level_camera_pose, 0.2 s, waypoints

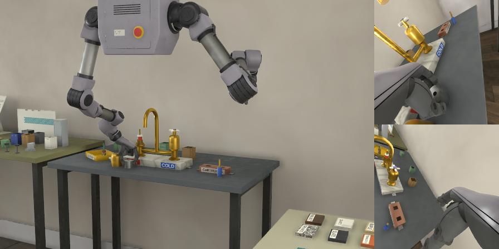R 260 203 2189, 0 100 0, -11 0 99, 96, tips 15 -12 123, 26 105 124, 5 106 125, -16 106 122, -40 102 103. L -296 533 2355, 0 100 0, -96 0 -27, 34, tips 15 -22 124, 23 -71 125, 5 -71 125, -11 -40 62, -27 -37 56. Base. Camera 561, 0 14 99, 100 0 0
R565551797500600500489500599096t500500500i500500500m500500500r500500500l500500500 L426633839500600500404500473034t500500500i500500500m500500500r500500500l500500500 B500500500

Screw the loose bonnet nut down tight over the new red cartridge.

L426628839500600500404500473019t502474493i499513497m500513496r500500497l500500498
